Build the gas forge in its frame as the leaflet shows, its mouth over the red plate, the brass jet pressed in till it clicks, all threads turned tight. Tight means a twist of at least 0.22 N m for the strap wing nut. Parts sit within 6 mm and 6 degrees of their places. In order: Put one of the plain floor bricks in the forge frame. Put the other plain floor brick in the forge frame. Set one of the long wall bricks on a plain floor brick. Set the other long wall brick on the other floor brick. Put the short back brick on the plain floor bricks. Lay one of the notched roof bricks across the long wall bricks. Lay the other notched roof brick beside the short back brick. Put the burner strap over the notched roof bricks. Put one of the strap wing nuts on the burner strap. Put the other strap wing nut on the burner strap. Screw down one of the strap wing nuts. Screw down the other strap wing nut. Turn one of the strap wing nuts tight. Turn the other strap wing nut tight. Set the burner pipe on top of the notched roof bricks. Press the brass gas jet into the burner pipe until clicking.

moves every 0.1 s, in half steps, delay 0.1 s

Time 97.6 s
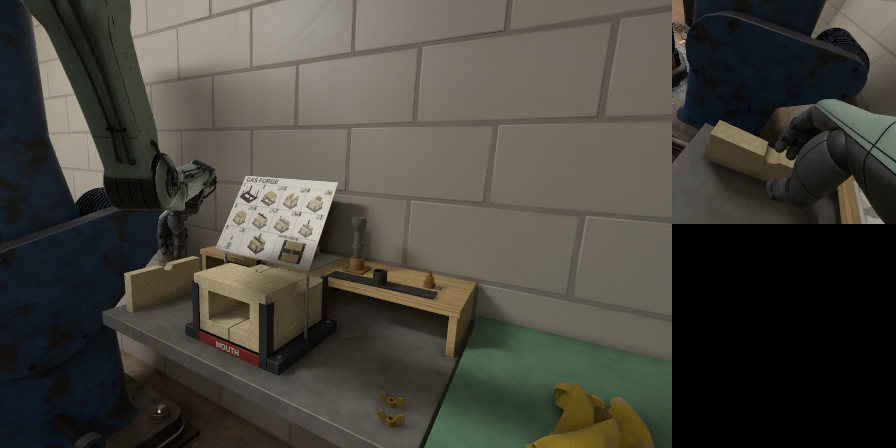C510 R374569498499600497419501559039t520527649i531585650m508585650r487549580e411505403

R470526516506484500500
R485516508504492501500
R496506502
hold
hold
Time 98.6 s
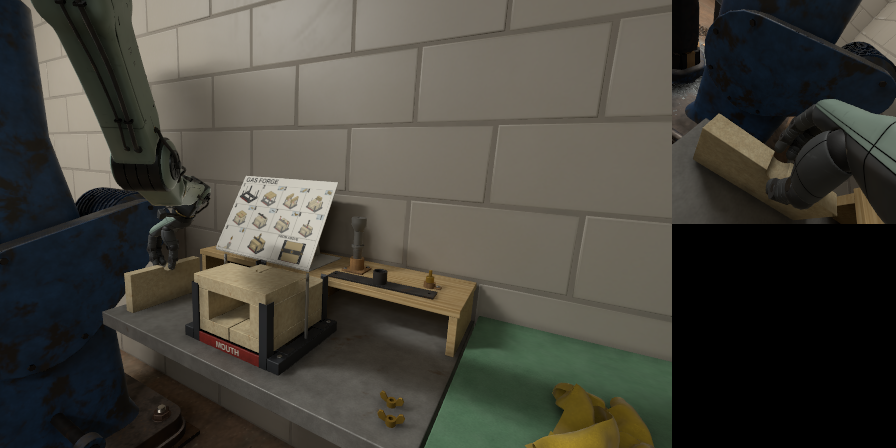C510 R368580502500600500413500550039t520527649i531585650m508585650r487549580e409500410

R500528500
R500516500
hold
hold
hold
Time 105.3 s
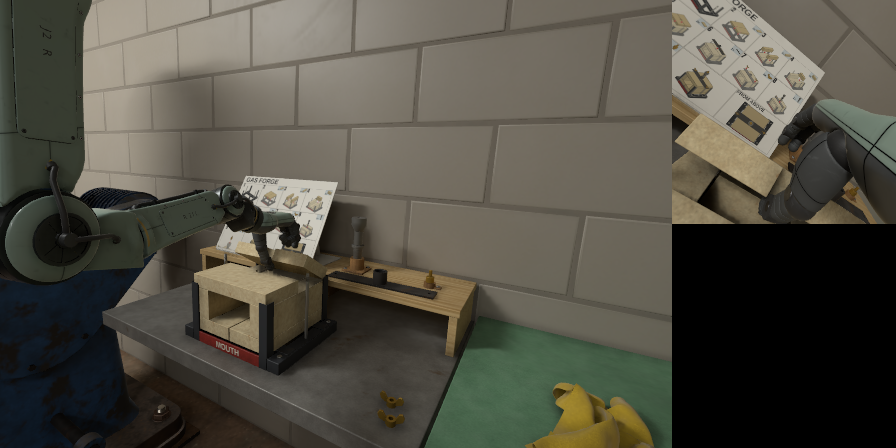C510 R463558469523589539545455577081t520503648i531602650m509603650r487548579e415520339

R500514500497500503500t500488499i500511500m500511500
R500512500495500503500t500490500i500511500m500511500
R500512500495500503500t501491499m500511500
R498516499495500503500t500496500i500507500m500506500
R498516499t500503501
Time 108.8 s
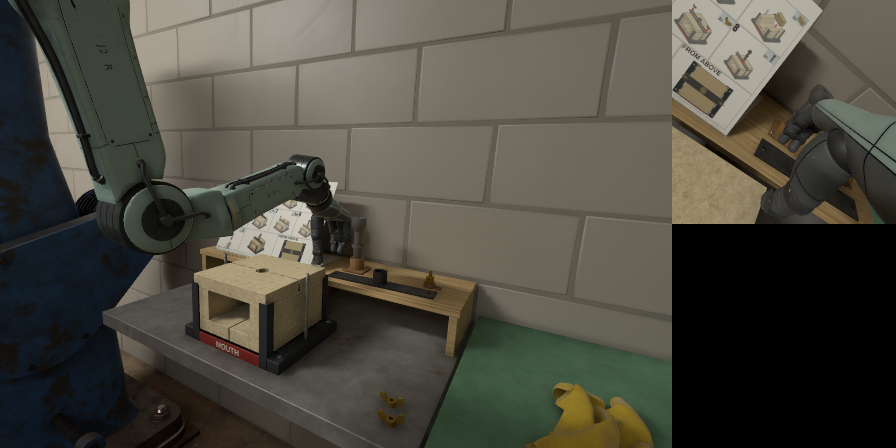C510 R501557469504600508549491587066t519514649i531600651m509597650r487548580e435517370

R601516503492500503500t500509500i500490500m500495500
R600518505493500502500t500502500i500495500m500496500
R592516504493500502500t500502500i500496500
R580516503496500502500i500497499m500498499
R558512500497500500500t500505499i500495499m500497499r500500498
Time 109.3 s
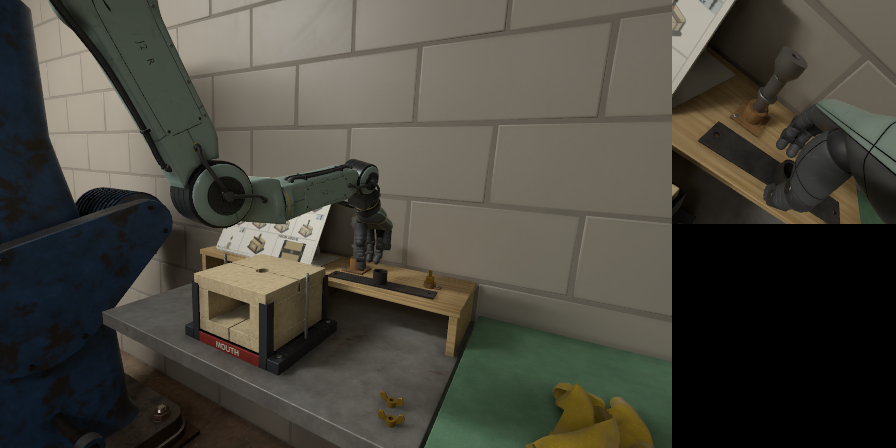C510 R526562470500600501548499588050t519520649i531590650m509589650r487548580e453509382

R534508501497500500500t500502500i500499500m499500500r499500500
R516504500i500501500m500501500r500500501
R504500501r500500501
hold
hold
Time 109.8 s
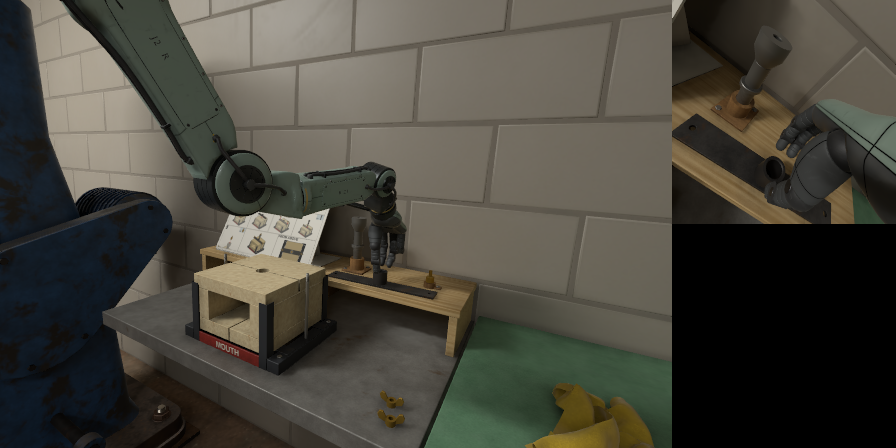C510 R531563470500600500548500588048t519522649i531589650m508589649r486548580e457506384

R497510500
R497520500
R499530502
R500532500
R500530500
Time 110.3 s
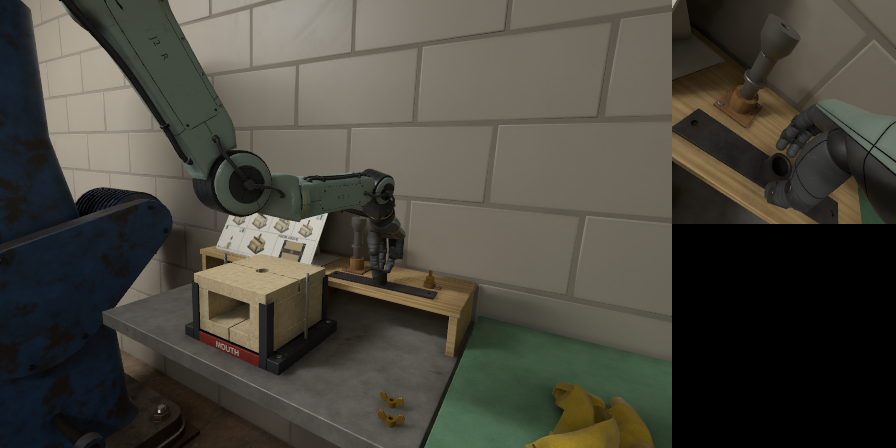C510 R531568470500600500548500588048t519522649i531589650m508590649r486548580e457506384

R500524500
R500512500
hold
hold
Rt500505499i500497500m500497500
Rt500506499i500495500m500496500
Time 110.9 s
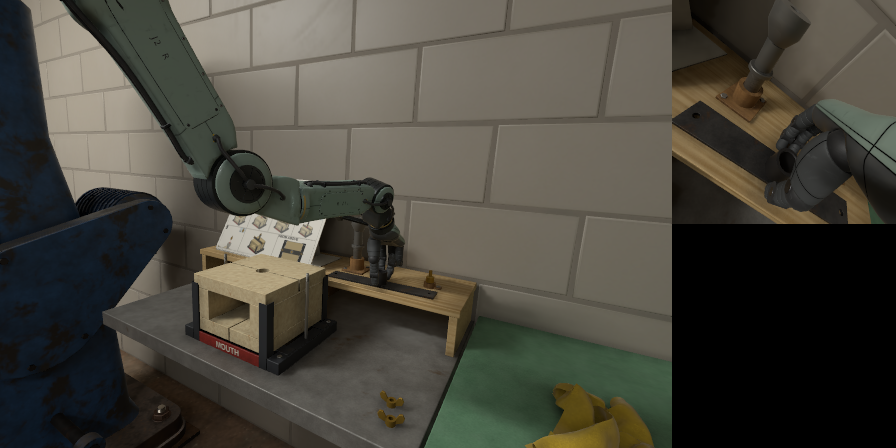C510 R531572470500600500548500588048t519522649i531589650m508590649r486548580e457506384

Rt500506500m500496500
Ri500495500m500496500
Rt500503500i500495500m500496500
Rt500499500i500495500m500496500
Ri500495500m500496500
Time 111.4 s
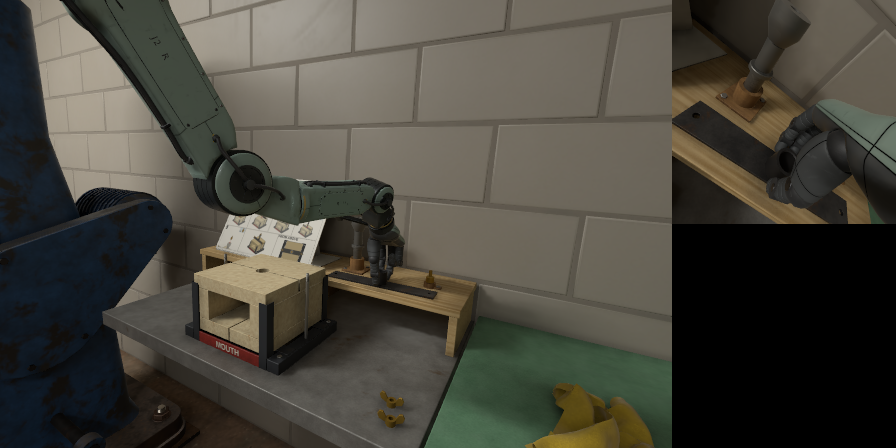C510 R531572470500600500548500588035t519528649i531582650m508583649r486548580e457506384

Ri500501500m500496500
Rt500502500i500499500m499500500
Rt501513497i499494498m499496498r500500498
Rt502521495i499489497m499492497r500500496
Rt501517496
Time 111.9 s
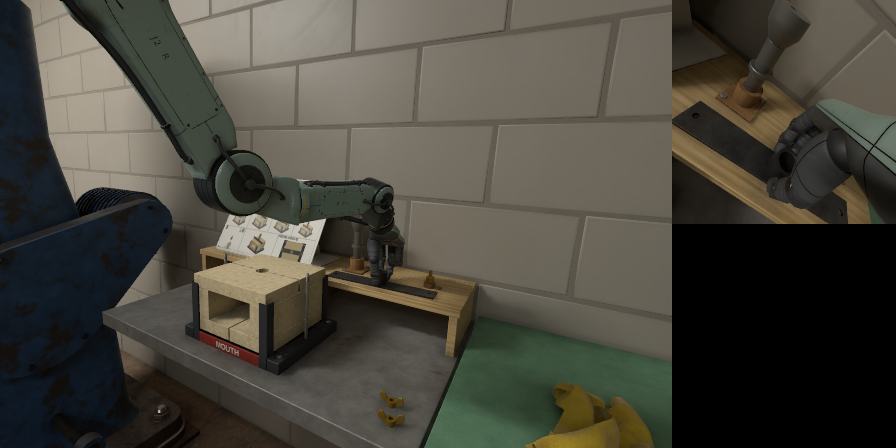C510 R531572470500600500548500588031t519530648i531580650m508581649r486549578e457506384

R500494500t502519495i498489497m500491497r500500496
R498482499r500500497
R492466493500494503500t502520495i498489497r500500497
R485446484501486508500t502523494i499487497m500490497r500501497
R470432471499482513500t502526493i499486496m500489496r500501497
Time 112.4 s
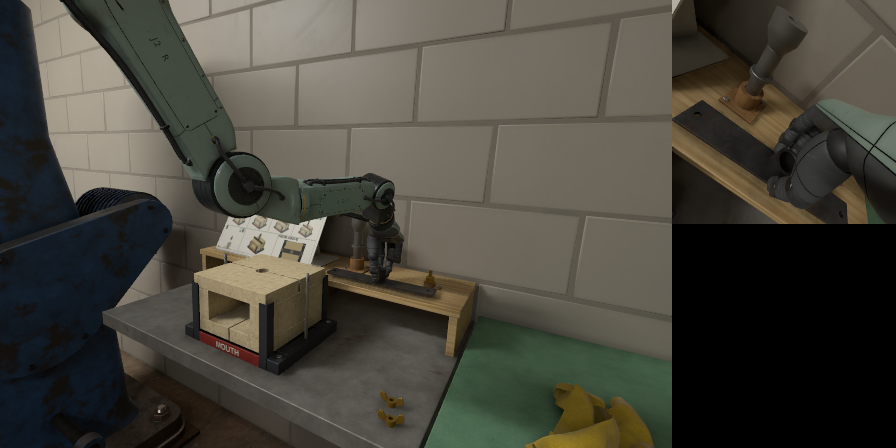C510 R530568469498600500545501589031t520530648i530580650m508580649r486549573e457507383

R453430459498480514500t502527492i498485496m500488495r500501497
R433440458498482511500r500501497
R417456462496488507500m499487495r500501497
R406466471496496502500
R401474480497504497500
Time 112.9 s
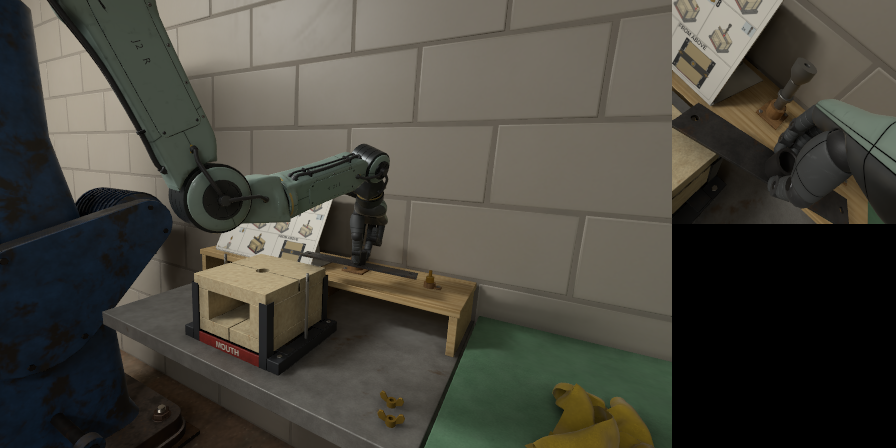C510 R510554458491600497532506594030t519531648i531580650m508580650r486551568e447513374

R397478487495510496500
R396480489497514495500
R397480490498516496500r500501500
R397480490500514497500
R399482491503512497500
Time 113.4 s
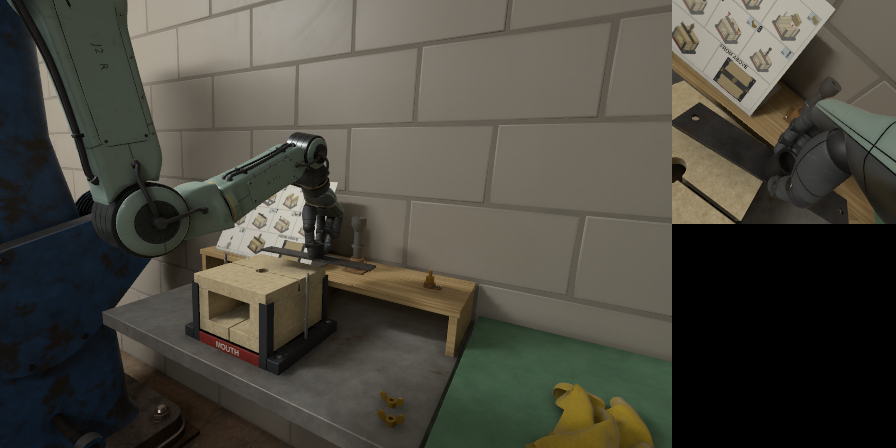C510 R485550455495600496543506590030t519531648i531580650m507580649r486551568e431518365

R399486494503512497500
R402494497503508497500
R409504498504504495500
R429510499503502497500
R453508499501502498500
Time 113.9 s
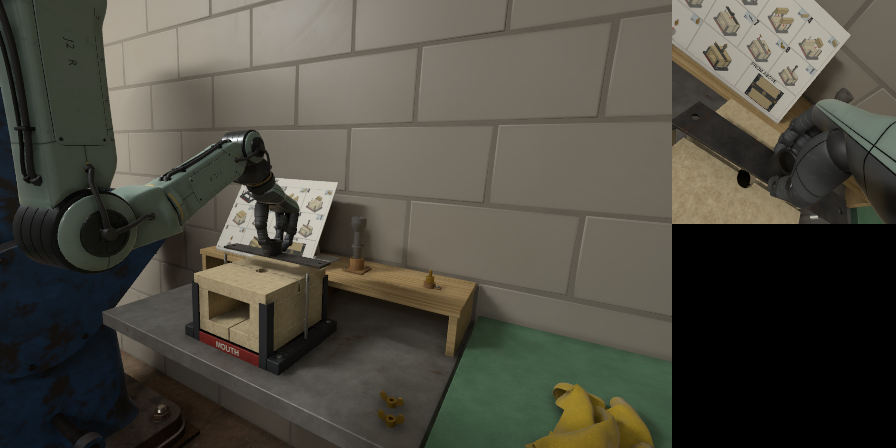C510 R457550454500600499551501586030t519531648i531580650m507580649r486551568e418520349

R476502500
R490498499502500501500
hold
R500496500
hold
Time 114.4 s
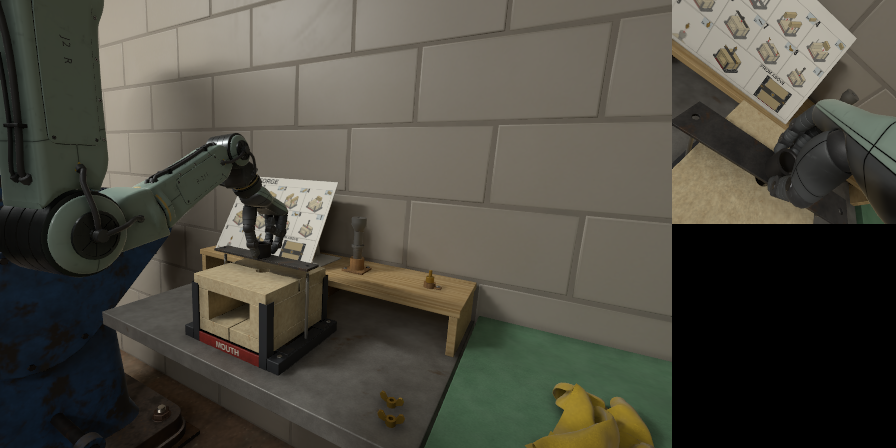C510 R454551454500600500551500586030t519531648i531580650m507580649r486551568e418520347

R500496500
R500500500501500498500
R498502499
R500504497503502500500
hold
R500498497
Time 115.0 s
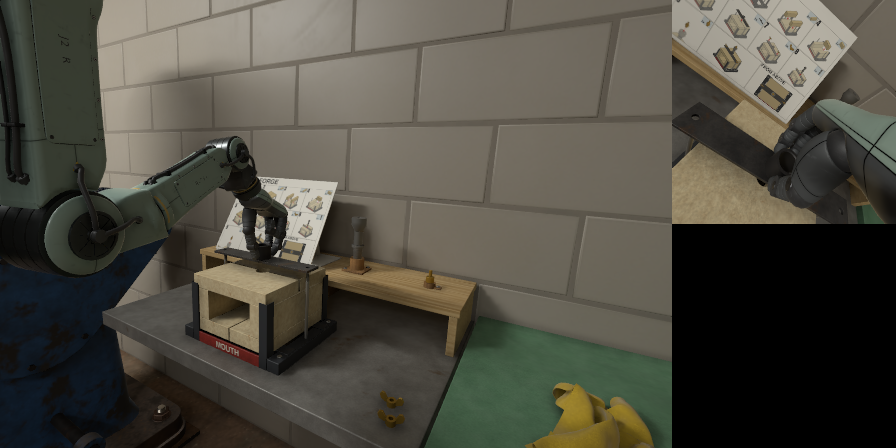C510 R454553454500600501552499585030t519531648i531580650m507580649r486551568e417520346

hold
hold
hold
R500500500
R500504500
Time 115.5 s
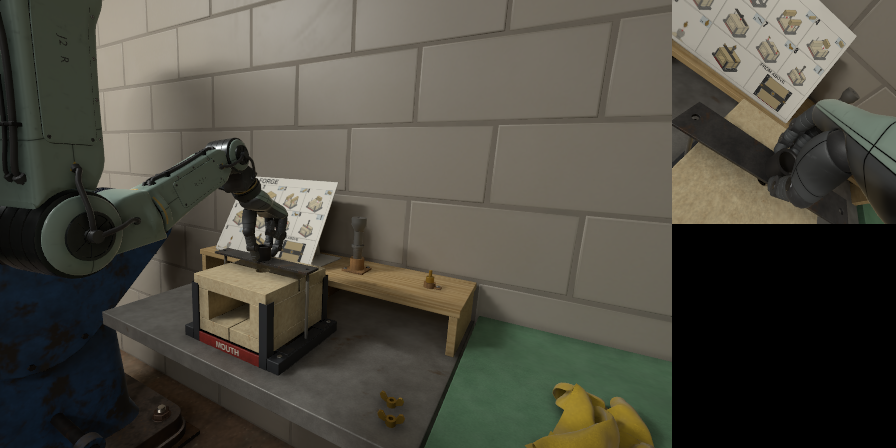C510 R454553454500600501552499585030t519531648i531580650m507580649r486551568e417520346

R500508500
R498508499
R498504499
hold
hold
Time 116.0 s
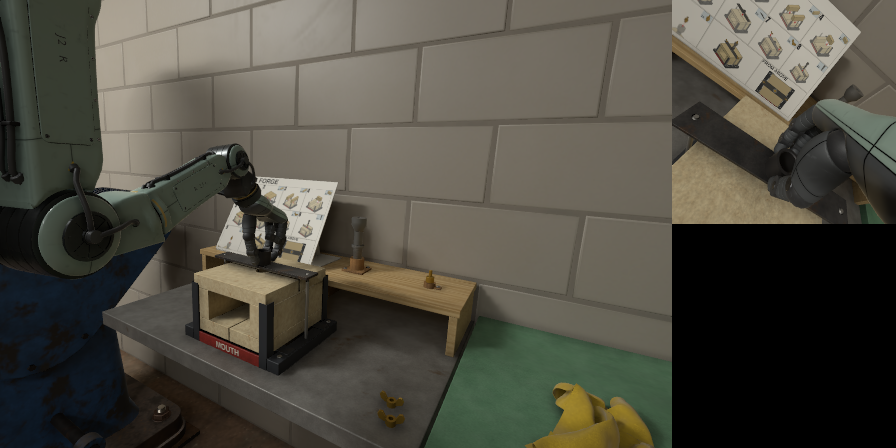C510 R454556454500600501552499585030t519531648i531580650m507580649r486551568e417520345

hold
hold
R500502500
R500510500
R500512497
R500510497
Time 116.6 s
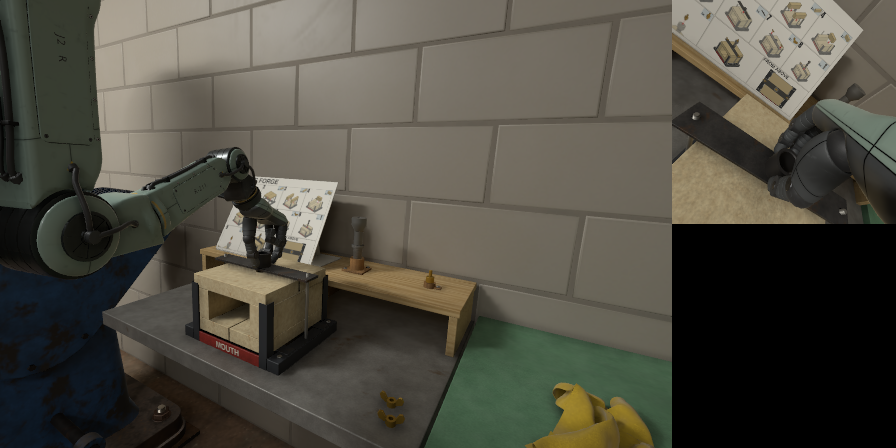C510 R454558454500600501552499585030t519531648i531580650m507580649r486551568e417520345

hold
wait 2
R500500500t502520495i498488497m500491497
Rt501507499i499496499m500497499
R498498499t500499500i500501500m500501500
R498496499
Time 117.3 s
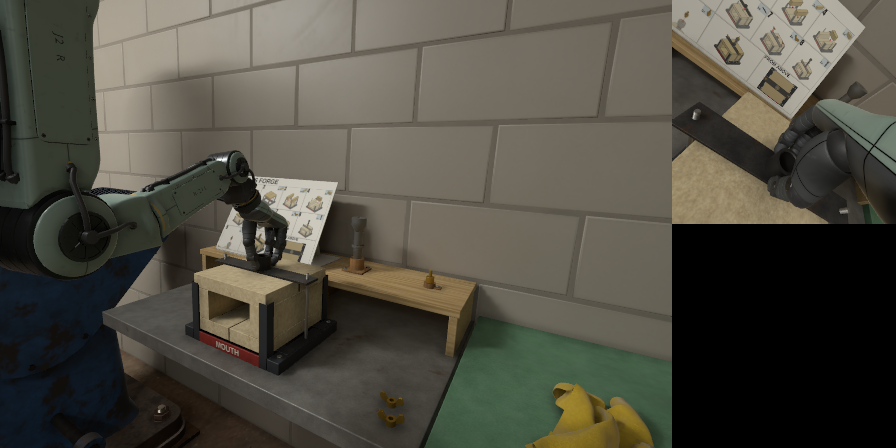C510 R454559454500600501552498585031t519530649i530580650m508580650r486551568e417520345

R498484499i500501500m500501500
R503470497t500499500
R521456489501502498500t500497500i500503500m500502500
R542452476501504498500t500493500i500508500m500507500r500499503
R567466460503506500500t501494500i500508499r500498507
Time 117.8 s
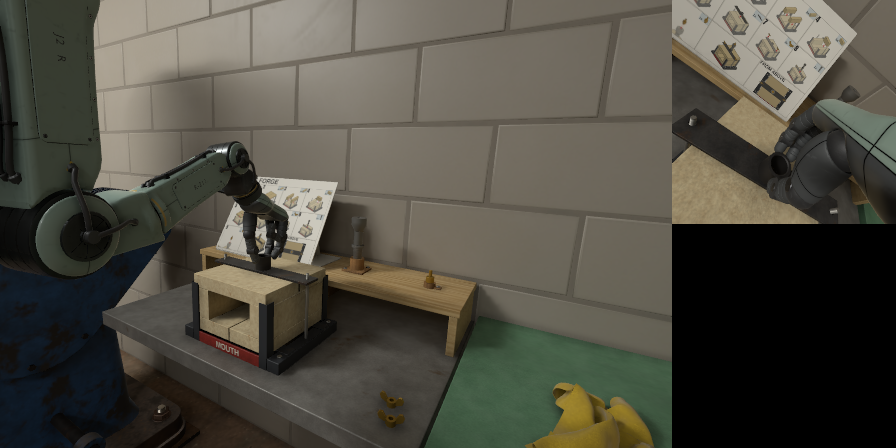C510 R456553453501600502552498585036t519528649i531583651m508583650r486551568e417520345

R583484448503506500500t501497500i500505500r500497508
R584502438501506498500i500501500r500498508
R581516435501506498500m501500500
R578528432501506498500r500500503
R575538433498506499500
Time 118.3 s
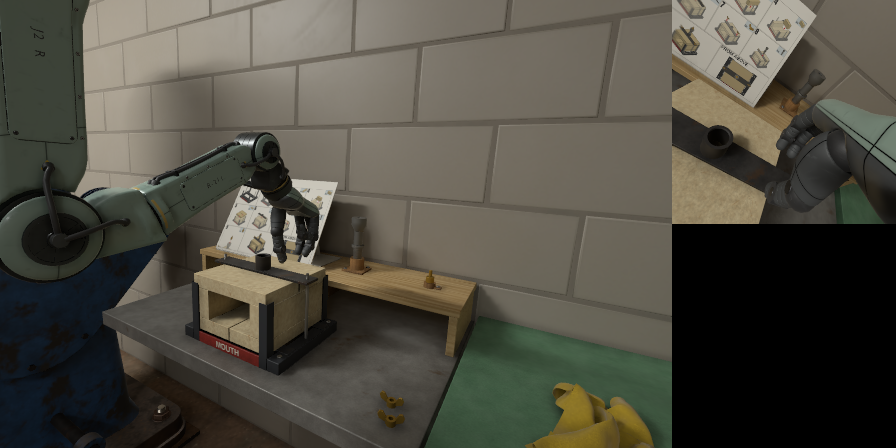C510 R479550437501600505557495582048t519523649i531590650m508589650r486548578e412520343

R574546434r500500501
R569550436498504499500
R567552436497504500500
R567556436
R565558438496502499500
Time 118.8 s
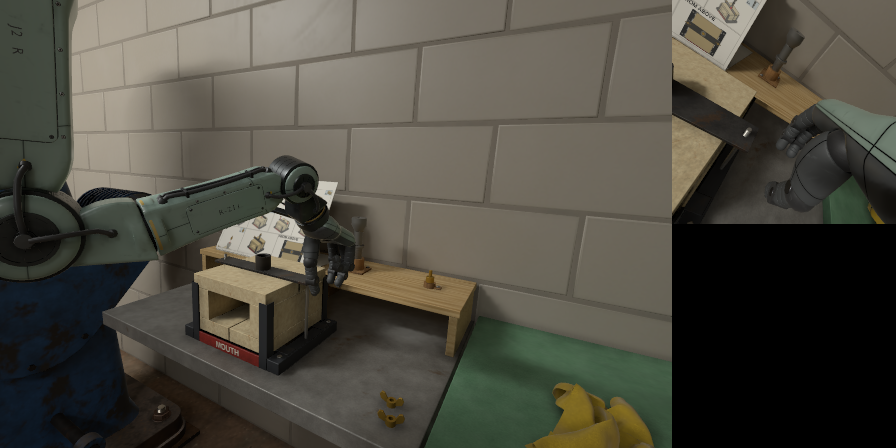C510 R498563419500600504560496580048t519523649i531590650m509589650r486548580e412520346

R562560438
R561562439
R563564441496502499500
R559568442
R556568445
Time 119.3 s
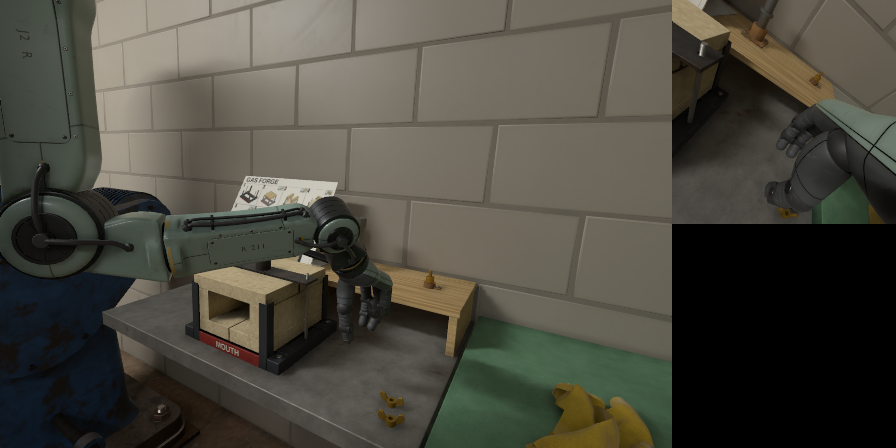C510 R516581402500600502561498579048t519523649i531590650m509589650r486548580e420520350

R552568450497502500500
R545562454
R533546465
R520528480497500497500
R509512492
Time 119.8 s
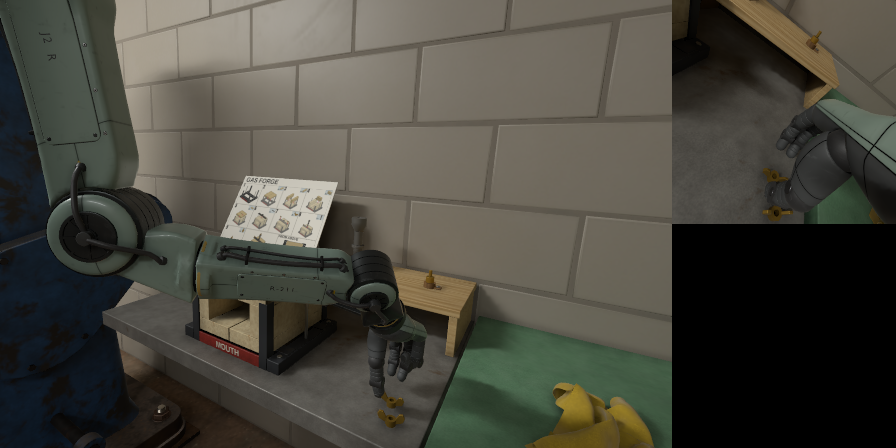C510 R527596391499600501561499579048t519523649i531590650m509589650r486548580e430520351

hold
hold
hold
R500504500t500502500i500497500m500498500
R500506500t500505500i500494500m500494500
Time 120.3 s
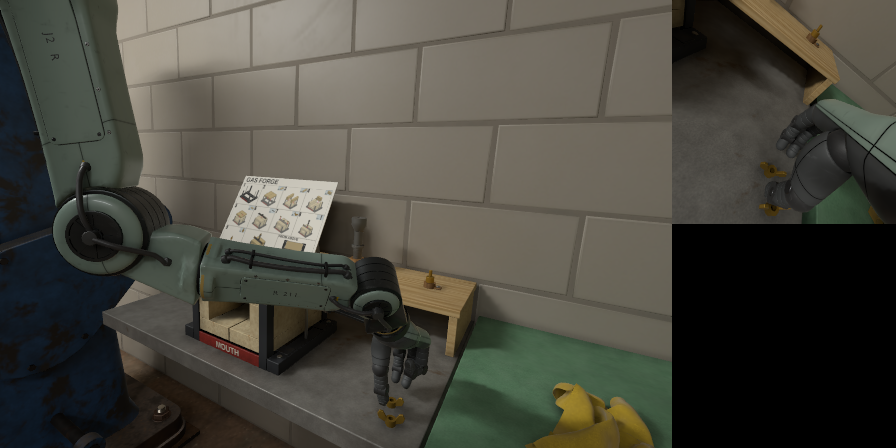C510 R528598390500600500561500579048t519523649i531590650m509589650r486548580e431520351

R498508499t500508500i500491500m500491500
R498508499t500510500i500494500m500495500
R499510502t500504500i500494500m500495500
R500512500t500503500m500497500
R500516500i500497499m500498499
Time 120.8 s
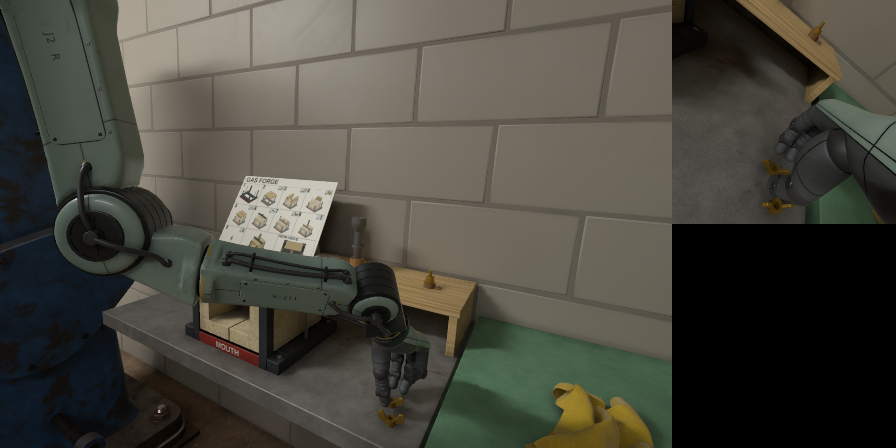C510 R528600390500600500561500579029t520532649i531580650m508580650r486548580e431519351

R500520500t500507499i500496499m500496499r500500498
R500514500t500501500i500499500m500499500r500500501
Rt500502499i500499500m500498500r500501500
R500498500500500500500t500498500i500502500m500501500r500500501
Rm500501500
